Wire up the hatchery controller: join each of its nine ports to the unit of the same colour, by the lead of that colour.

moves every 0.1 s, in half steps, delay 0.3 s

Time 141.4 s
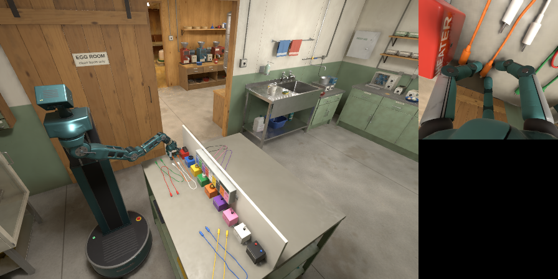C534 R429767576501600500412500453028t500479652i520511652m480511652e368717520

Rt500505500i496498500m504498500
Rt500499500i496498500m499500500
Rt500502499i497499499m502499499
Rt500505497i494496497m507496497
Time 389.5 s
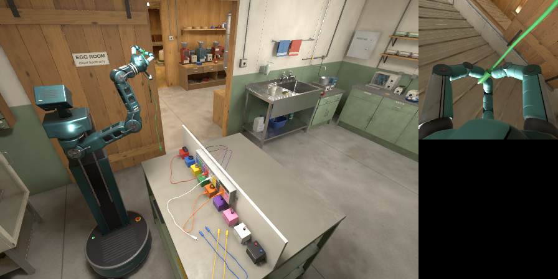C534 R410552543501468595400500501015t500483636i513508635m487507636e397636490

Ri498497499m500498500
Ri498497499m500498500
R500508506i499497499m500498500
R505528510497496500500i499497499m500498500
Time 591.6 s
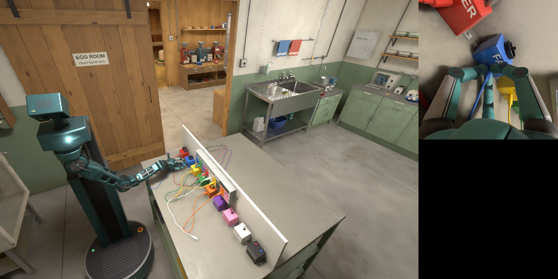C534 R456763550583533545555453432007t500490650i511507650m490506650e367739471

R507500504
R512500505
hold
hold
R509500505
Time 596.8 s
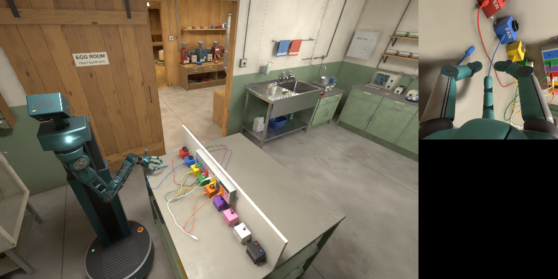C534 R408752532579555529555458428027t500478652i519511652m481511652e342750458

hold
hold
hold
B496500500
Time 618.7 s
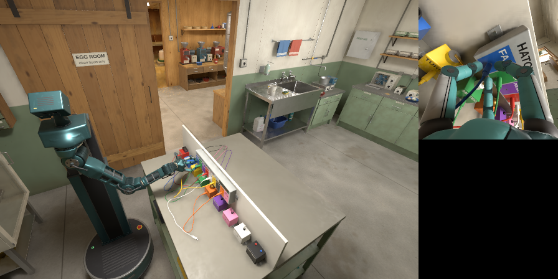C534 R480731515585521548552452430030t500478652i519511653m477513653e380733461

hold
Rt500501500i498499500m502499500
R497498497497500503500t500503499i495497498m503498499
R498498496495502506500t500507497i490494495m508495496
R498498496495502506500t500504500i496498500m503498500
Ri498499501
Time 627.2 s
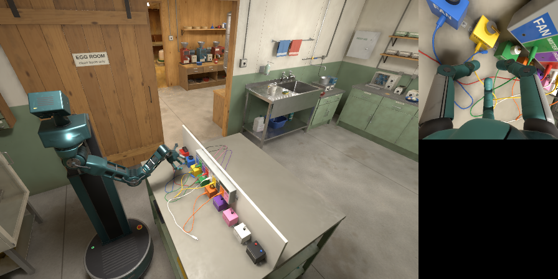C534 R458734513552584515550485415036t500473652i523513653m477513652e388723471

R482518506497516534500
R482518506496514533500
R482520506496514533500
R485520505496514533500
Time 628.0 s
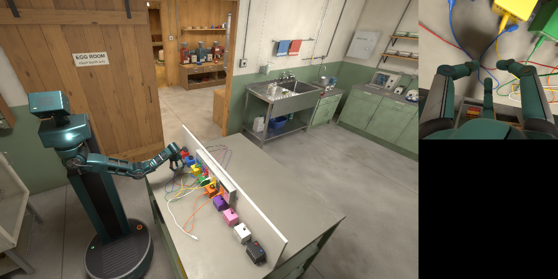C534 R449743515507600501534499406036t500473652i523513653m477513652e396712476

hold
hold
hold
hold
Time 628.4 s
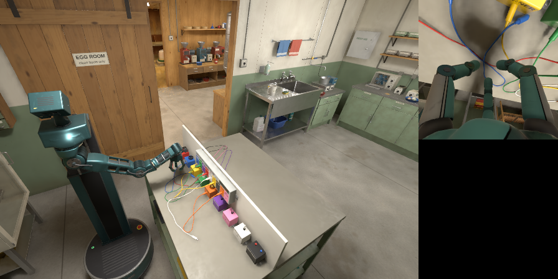C534 R448744515500600500530500405036t500473652i523513653m477513652e396711476

R502512501
R506526502
R509546505
R510558506
R508562506
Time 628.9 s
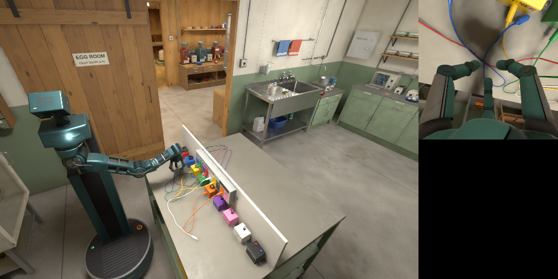C534 R448746515500600500530500405036t500473652i523513653m477513652e396711476

R508556506500500500500
R505546504
R504536501
R501526498
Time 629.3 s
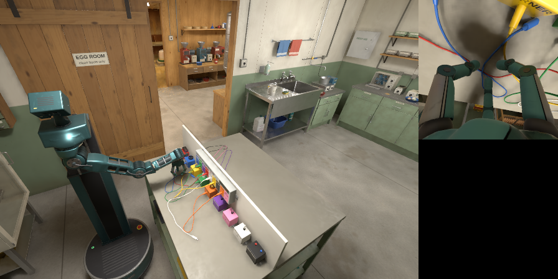C534 R450758517500600500530500405036t500473652i523513653m477513652e395712476

R500516500
R500508500
R500504500
R500502500
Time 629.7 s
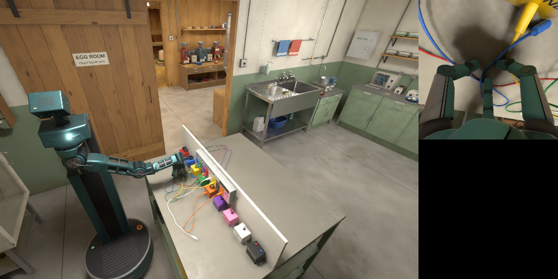C534 R451765517500600500530500405036t500473652i523513653m477513652e395713476

Ri500500499
Rt500503500i497498499m502499500
Rt500505500i495497500m504498500
Rt500505500i496498500
Rt500505500i496498500m504498500
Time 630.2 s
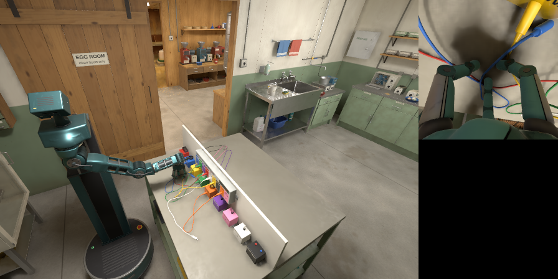C534 R451766517500600500530500405035t500474652i522513652m477513652e395713476

Rt500505500i496498500m504498500
Rt500505500i496498500m504498500
Rt500505500i496498500m504498500
Rt500505500i496498500m504498500
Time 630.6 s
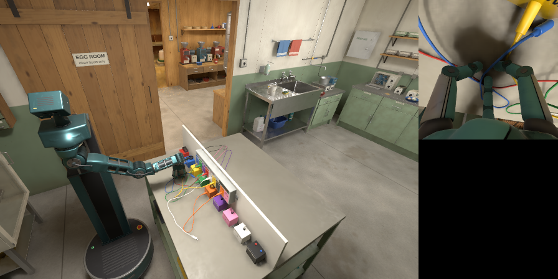C534 R451766517500600500530500405025t500480652i518510652m481511652e395713476

Rt500505500i496498500m504498500
Rt500505500i496498500m504497500
Rt500505500i496497500m504497500
Rt500505500i495497500m505497500
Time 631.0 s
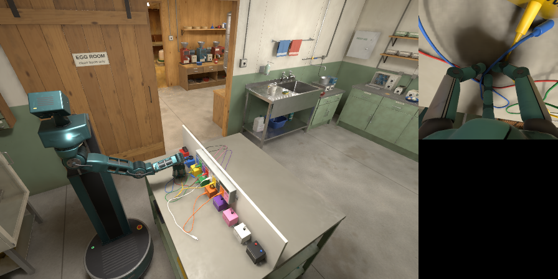C534 R451766517500600500530500405014t500486652i514508652m486508653e395713476

Rt500505500i495497500m505497500
Rt500505500i495497500m505497500
Rt500506499i494497499m506496499
Rt500507499i493496499m507496498
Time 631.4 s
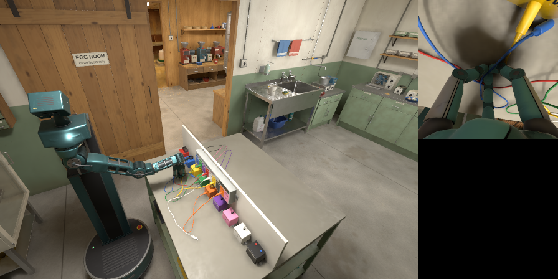C534 R451766517500600500530500405003t500492653i509505653m490506653e395713476

Rt500502499i493496499
Rt500506497i493496496m509495496
Rt500512494i487493492m515491492
Rt500516492i483490488m519489488
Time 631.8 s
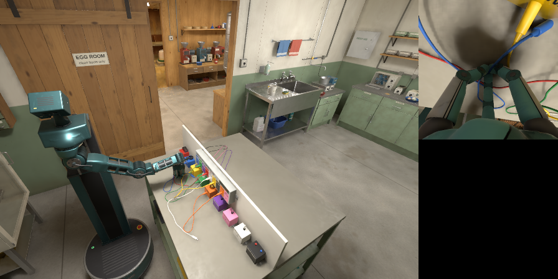C534 R451766517500600500530500405000t500494654i507504655m491505655e395713476

hold
hold
hold
hold
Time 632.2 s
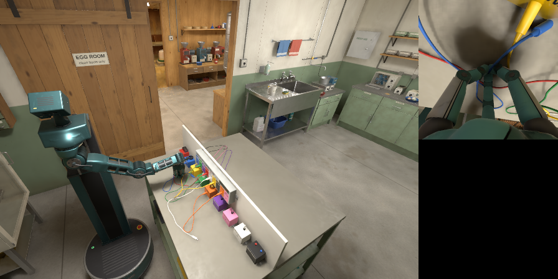C534 R451766517500600500530500405000t500494654i506503654m494504654e395713476

hold
hold
R498500499
hold
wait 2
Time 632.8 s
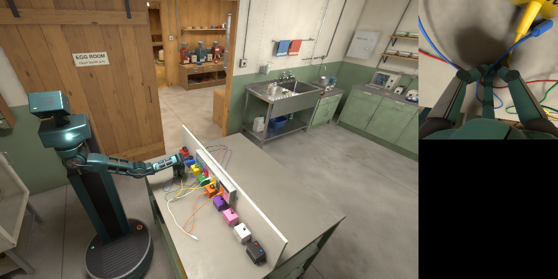C534 R451766517500600500530500405000t500494654i506503654m493504654e395713476

R494488500
R487474502
R477462509
R470454514
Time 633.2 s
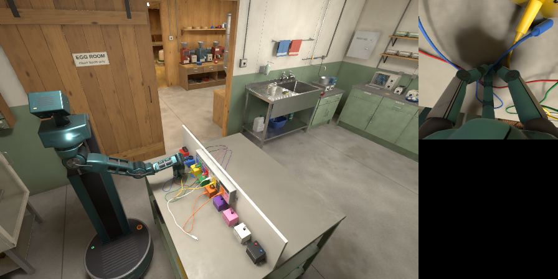C534 R450765517500600500530500405000t500494654i506503654m493504654e395713476

R459448520
R451446527
R446452533
R445458540
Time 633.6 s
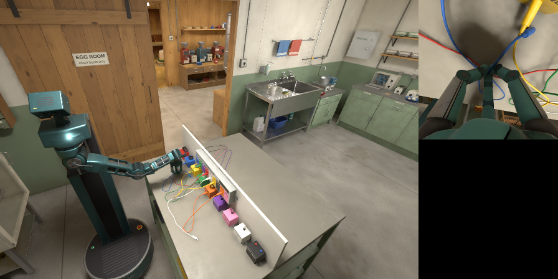C534 R444756520500600500530500405000t500494654i506503654m493504654e391717477

R444474547
R443488554
R442498559
R442504561
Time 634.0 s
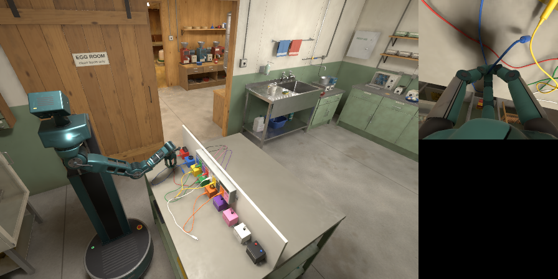C534 R434748527500600500530500405000t500494654i506503654m493504654e388719480

R444508560
R443510554
R444514541502500501500
R447522526
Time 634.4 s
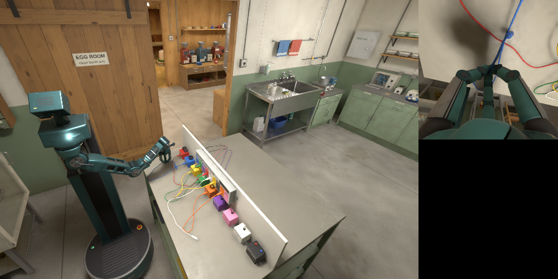C534 R422748539500600500530500405000t500494654i506503654m493504654e382722487

R448530508
R449536496
R451538490
R454536487
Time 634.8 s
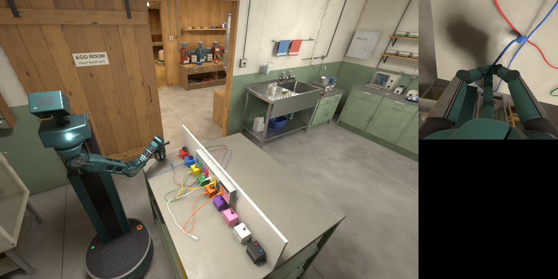C534 R409752546500600500530500405000t500494654i506503654m493504654e372727490

R459534486
R463530484
R466528481
R469526481
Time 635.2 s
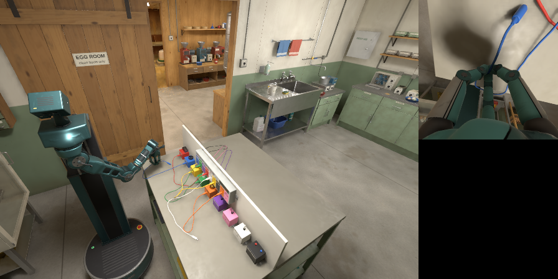C534 R399760544500600500530500405000t500494654i506503654m493504654e364735486

R473524485
R479518490
R488510495
hold
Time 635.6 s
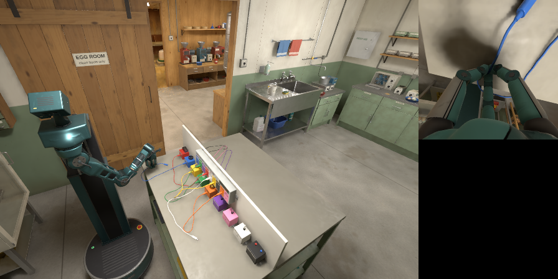C534 R392766540500600500530501405000t500494654i506503654m493504654e358740481

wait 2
R498500499t500508494i491495492m510494492
Rt500494498i504502497m497502497
Rt500483499i513508499m488507498
Rt500483500i513508500m486508500
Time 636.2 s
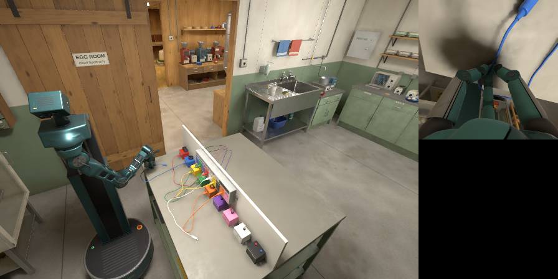C534 R391766540500600501530501405000t500494654i506503654m493504654e357741480

hold
Rt500497500
Rm498501500
hold
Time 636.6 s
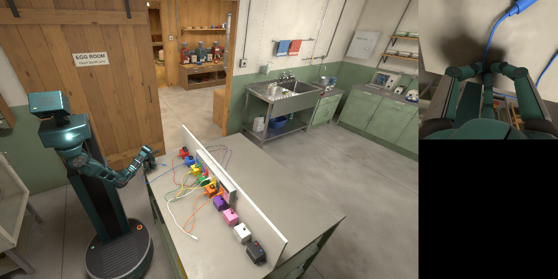C534 R391767540499600500530500405024t500478653i517510652m483510652e357741480

R500492500t500496500i504502500m497502500
R501472498t500491500i508505500m492505500
R501454498t500491500i508505500
R502444501
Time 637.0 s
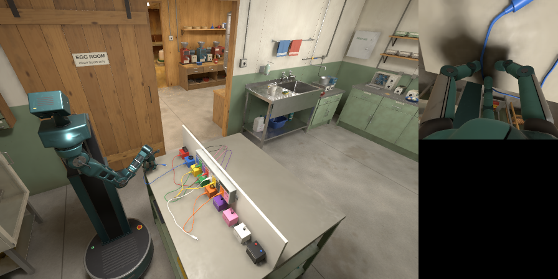C534 R391766540499600500530500405030t500477653i520512653m480512652e357741480

R499444502
R499446502
R500456500
R501476498
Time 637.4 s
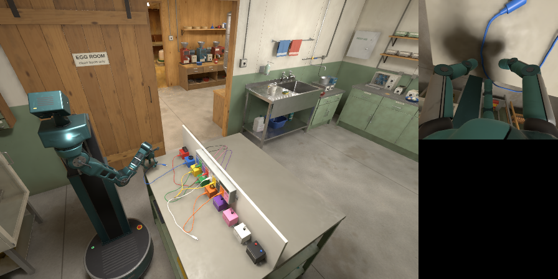C534 R391757540500600501530501405048t500467653i528516653m472516652e361737484

hold
hold
hold
hold
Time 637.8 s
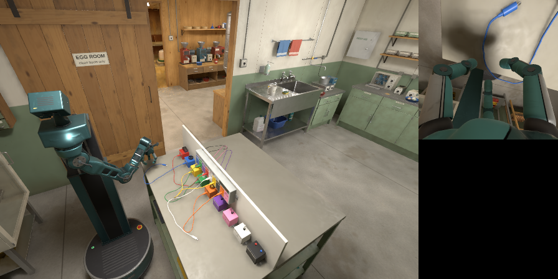C534 R391749540500600500530501405049t500467653i529517653m472516652e363735486

R505500494497500492500t500506500i496498500m504498500
R512502486496500483500i491495500m509495500
R521504478495502475500t500506500i495497500m506497500
R527504471492502469500t500506500i495497500m504497500
R530502468490502465500t500505498i495497498m505497498
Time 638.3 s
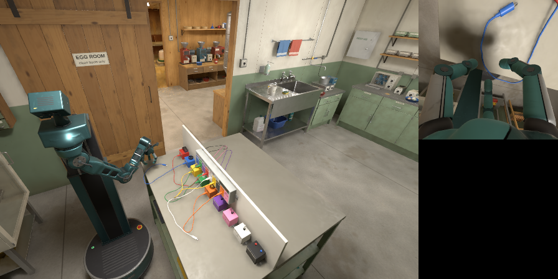C534 R392750538505600499530497405041t500471653i525515653m475514653e362736486

R531504466490504462500t500515494i481489491m518490491
R533506468490504462500t500504499i496498499m503498499
R533506468490502462500t500510497i489494495m511494495
R533504468490502462500t500493503i508505504m492505504
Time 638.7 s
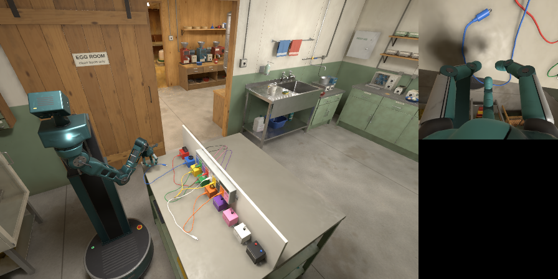C534 R400750532529595493526485405021t500480651i516509650m484509650e357739483

R533504468490504462500m493504504
R533506468489504464500
R530508468489502464500
R530508468490502462500
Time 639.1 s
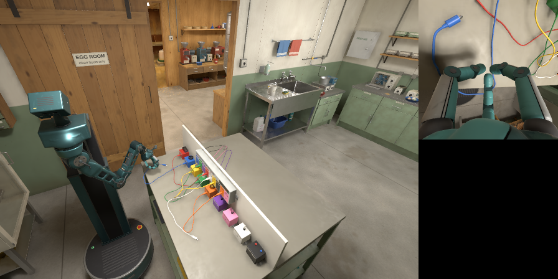C534 R408751524553583486518472406020t500480651i515509651m485509651e351744478

R530506471491502464500
R525504477492502472500
R518504482494502479500
R509502489
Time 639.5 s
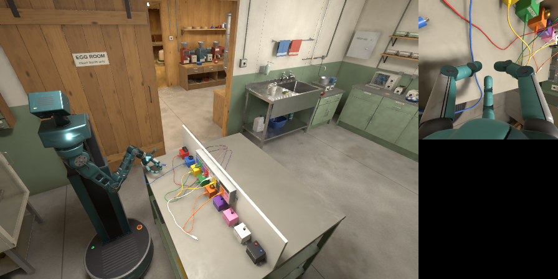C534 R415752518573565479507462408027t500478652i519511652m481511652e344748471

hold
hold
R500500500500500500500
B499500500
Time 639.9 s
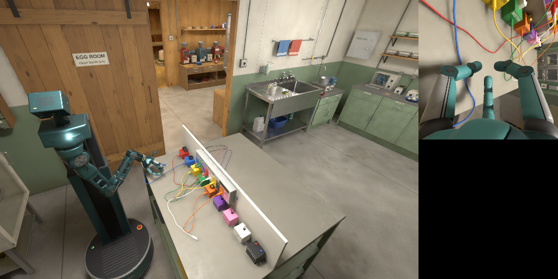C534 R417752515578558477503459409027t500478652i519511652m481511652e341749468

B492500500
B479500500
B463500501
B451500501
B443500501
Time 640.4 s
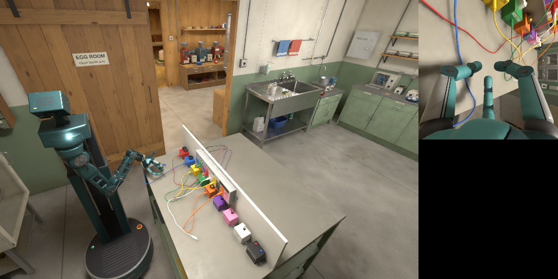C534 R416752517578558477503460409027t500478652i519511652m481511652e339749471

B440500501
B442500501
B449500501
B459500500
